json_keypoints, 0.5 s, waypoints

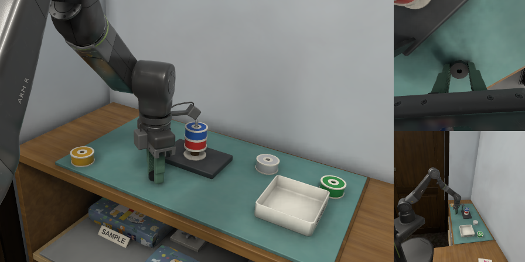R 436 -400 804, 0 0 -100, -100 -3 0, 30. Base. Camera -321 -124 1311, 80 -40 -44, -42 -91 5
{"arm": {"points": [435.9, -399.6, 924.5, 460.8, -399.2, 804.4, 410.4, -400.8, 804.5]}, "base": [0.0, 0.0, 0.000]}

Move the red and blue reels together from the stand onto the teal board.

{"arm": {"points": [436.5, -399.8, 926.8, 480.0, -398.9, 806.7, 392.6, -401.5, 806.9]}, "base": [-0.1, 0.1, 0.000]}
